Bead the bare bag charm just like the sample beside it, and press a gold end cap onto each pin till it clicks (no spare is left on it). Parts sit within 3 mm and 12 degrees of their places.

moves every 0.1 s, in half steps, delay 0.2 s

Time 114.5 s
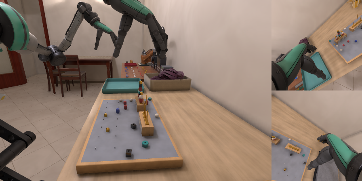C519 R499503342500600500600500498096t515488623i521606624m504606625r487607622l472604602e438482269 L459504447499600499400499502096t515512623i521394624m504394625r487393622l472396602e378516461

hold
Lm500502500
Li498500500m500519499r500511501l500502501
Li496500500m500544485r500542494l502524507
Li495500500m502554462r502563467l506554496
Lm502539457r503549448l507560468
Li498500500m502516470l505537455
Ll501510466
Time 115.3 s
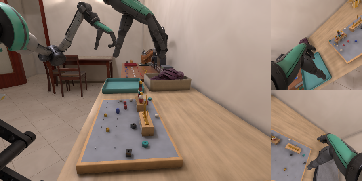C519 R499503342500600500600500498096t515488623i521606624m504606625r487607622l472604602e438482269 L459504447499600499400499502076t515512623i517395624m505448598r489451601l476439605e378516461

Lm500501494l500500486
Li500501500m500500496r500500495l500499494
R499494499500498500500 L503502494t500494501i500506501m500500497
R496484498500492500500 L509506483497502500500t500489501i500511501
R493468495500486500500 L517520465t500488501i500514501
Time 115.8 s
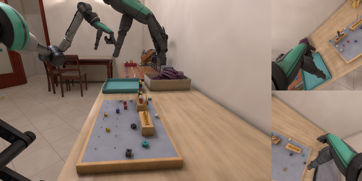C519 R499503342500600500600500499096t515488623i521606624m504606625r487607622l472604602e438482269 L459504447499600499400499502071t515512623i515396624m506456575r490460568l479462561e378516461

R490452492500478500500 L528540447494502500500t500487500i500514500
R488440492500472500500 L534556436494504500500t500488500i500513500
R486434494500468500500 L536564435494504500500t500487500i500513500
R486432494500468500500 L537568434494504500500t500487500i500512500
R486432491501468501500 L537568434493502498500t500489500i500510500
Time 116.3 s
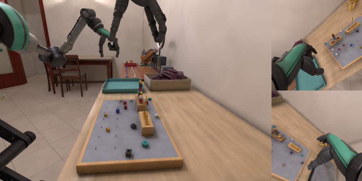C519 R497491340500600500598500518096t515488623i521606624m504606625r487607622l472604602e437478267 L465514434499600496400499505041t515492624i515418625m506456574r490460566l479461560e379517461

R486432491501468501500 L536568435493502498500t500491500i500505500
R488438492500470500500 L534570434496504498500t500502500i500501500
R490450495500476500500 L536570435496502498500t501491498i501512497m500500498r500499498l500500498
R492466497500484500500 L537570437493502498500t500499500i500502500m500501500r500499500l501500500
R496482498500492500500 L537572437493502498500t500494499i500504499m500501500
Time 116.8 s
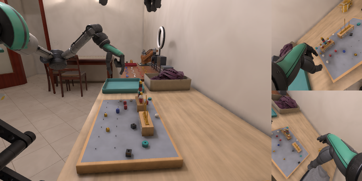C519 R493472338500600500588500547096t515488623i521606624m504606625r487607622l472604602e435470265 L476536415498600491400499508021t515480624i516431625m506456574r490460566l478461559e384523457

R499494499 L535572438494502500500t501484497i501513497m500500498r500500498l500499498
L532568441496504498500t500498500i500501500m500499500r500501500l500499500
L529562449496502498500t499505501i499492502l500500501
L520552463m500500502
L512538478499500499500
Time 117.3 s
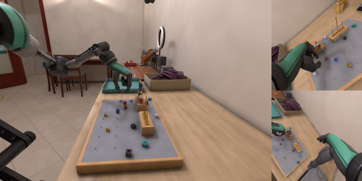C519 R492470338500600500586500551096t515488623i521606624m504606625r487607622l472604602e435469266 L485555398498599486401499510011t515472623i516435624m506456573r490460565l479461559e391532447

L506524489
L502516496r500499500
L500508500
hold
hold
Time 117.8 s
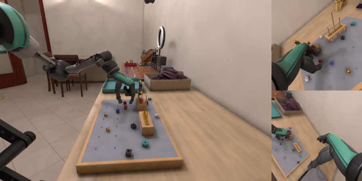C519 R492470338500600500586500550096t515488623i521606624m504606625r487607622l472604602e435469266 L486561395498599485401500510019t515477624i515430626m506457574r490460566l479461560e391535445

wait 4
L500512500t500497500i499504500
L500526500t501496500i500505500
L497526500t500496500i500506500
L497518500t500496500i500506500
L500510500t500497500i500506500
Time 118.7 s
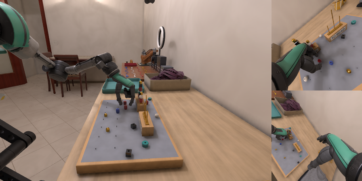C519 R492470338500600500586500550096t515488623i521606624m504606625r487607622l472604602e435469266 L487564395498599485401500510015t515474624i515432626m506457574r490460566l479461560e390536444

L500506500t500497500i501506500
Lt500497500i501506500
Lt500496500i501506500
Lt500499500i500503499
L500498500t501495498i501507497m500500498r500500499l500500498
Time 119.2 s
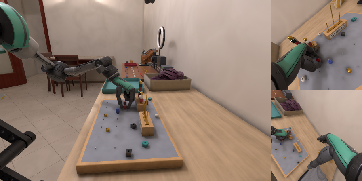C519 R492470338500600500586500550096t515488623i521606624m504606625r487607622l472604602e435469266 L486567395498599485401500510006t515470624i516441626m506457574r490460566l479461560e389536444

L500486500t500492497i501509496m500500497r500500497
L502468496499502499500t501491497i501507497m500500497l501500497
L508446479499508499500t501490498i501507498m500500497r500500497
L519430461500516500500i501508498m500500497r500500497l501499497
L527426443501520501500t501491498m500500497
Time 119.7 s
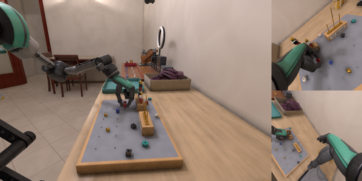C519 R492470338500600500586500550096t515488623i521606624m504606625r487607622l472604602e435469266 L487564395498599485401500511005t515470624i516443625m506456572r490460563l479461558e390536444

L533428432500520500500t501492498m500500497r500500497l500500498
L536434427500520500500m500500497l500500498
L536438424500520500500m500500497r499500497l500500498
L536442421499520499500
L539448418499522499500m500500497r500499498l500499498
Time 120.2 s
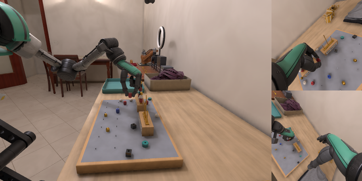C519 R492470338500600500586500550096t515488623i521606624m504606625r487607622l472604602e435469266 L495544377495599486405500530005t515469624i516442626m506456567r491460559l479460554e413531433

L541462414500522500500
L541478417500522500500
L533504432499518499500m500499499r499499499l500499499
L523528454499512499500
L511538479
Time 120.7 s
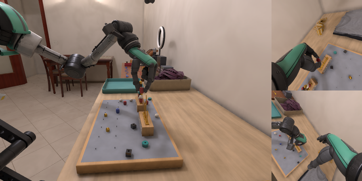C519 R492470338500600500586500550096t515488623i521606624m504606625r487607622l472604602e435469266 L506534355492599487413499549005t515469624i516442626m506456563r490459557l479459551e428523416

L503536494r500498500
L500526500
L499516501
hold
hold
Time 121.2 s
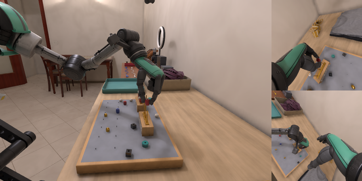C519 R492470338500600500586500550096t515488623i521606624m504606625r487607622l472604602e435469266 L508542350492599487415500552005t515469624i516442626m507455563r490457556l478458551e427526414

hold
hold
L500500500
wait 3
L500508500
L500516500
L500520500
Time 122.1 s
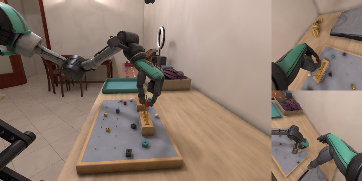C519 R492470338500600500586500550096t515488623i521606624m504606625r487607622l472604602e435469266 L508543350492599487414500552005t515469624i516442626m507455563r490457556l478458551e427526414

L500520500
L500522500
L499526501
L500534500
L500538500
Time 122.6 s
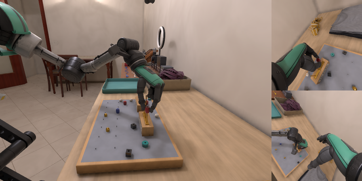C519 R492470338500600500586500550096t515488623i521606624m504606625r487607622l472604602e435469266 L508549350492599487414500552005t515469624i516442626m507455563r490457556l478458551e425528414

L500532500
L500522500
L500512500
hold
hold
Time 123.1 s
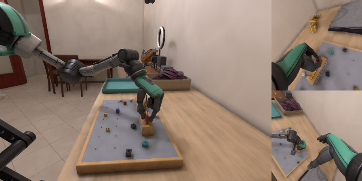C519 R492470338500600500586500550096t515488623i521606624m504606625r487607622l472604602e435469266 L508557350492599487414500552005t515469624i516442626m507455563r490457556l478458551e423531414

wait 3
L497498500
hold
L500498500
hold
hold
